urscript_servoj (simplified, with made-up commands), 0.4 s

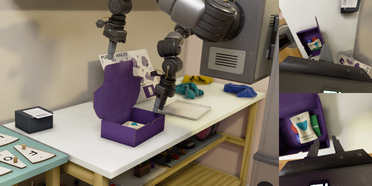R joints 84 12 -116 113 -68 -30 5, 443 -102 900, 24 2 -97, 7 -100 -1, 42. L joints 114 11 -112 94 -71 12 60, 568 97 1135, 17 2 -99, 91 -39 15, 0. Torso joints 844. Camera -382 1250 1390, 55 -80 -26, -81 -58 6
right: servoj([1.4589, 0.2117, -2.0281, 1.9658, -1.1785, -0.5254, 0.0892])
right: rq_move(157)
left: servoj([1.9868, 0.1833, -1.9581, 1.6425, -1.2320, 0.2162, 1.0476])
left: rq_move(255)
set_torso([0.844])

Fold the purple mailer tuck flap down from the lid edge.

right: servoj([1.3885, 0.2229, -2.0569, 1.9052, -1.1237, -0.5785, 0.0120])
left: servoj([1.9640, 0.0970, -1.9468, 1.5731, -1.2323, 0.2168, 1.0702])
